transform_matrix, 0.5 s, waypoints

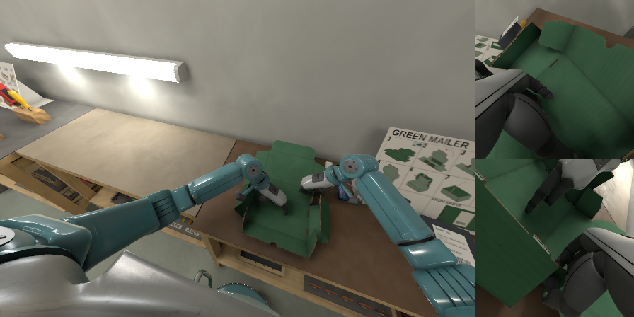R 523 -140 41, 16 -23 -96, 4 97 -23, 0, tips 17 33 107, 19 51 108, 7 45 62. L 429 -7 14, 0 0 -100, -1 100 0, 67, tips 16 9 122, 15 -102 125, 7 -44 74. Base. Head 19 47. Camera 126 26 587, 65 22 -73, 32 -95 0
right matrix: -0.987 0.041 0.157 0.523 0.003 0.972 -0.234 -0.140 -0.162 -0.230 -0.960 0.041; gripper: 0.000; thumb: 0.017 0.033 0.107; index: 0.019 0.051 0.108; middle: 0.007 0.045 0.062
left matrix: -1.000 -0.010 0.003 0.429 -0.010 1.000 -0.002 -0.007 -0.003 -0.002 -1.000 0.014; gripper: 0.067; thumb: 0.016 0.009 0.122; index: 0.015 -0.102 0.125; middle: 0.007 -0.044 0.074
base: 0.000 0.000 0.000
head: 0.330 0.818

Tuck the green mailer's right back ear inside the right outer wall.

right matrix: -0.987 0.033 0.154 0.525 -0.004 0.973 -0.231 -0.140 -0.158 -0.229 -0.961 0.039; gripper: 0.032; thumb: 0.015 0.011 0.114; index: 0.016 0.080 0.111; middle: 0.007 0.044 0.072
left matrix: -1.000 -0.025 -0.001 0.428 -0.025 0.998 0.058 -0.002 0.000 0.058 -0.998 -0.002; gripper: 0.052; thumb: 0.016 0.008 0.122; index: 0.014 -0.090 0.127
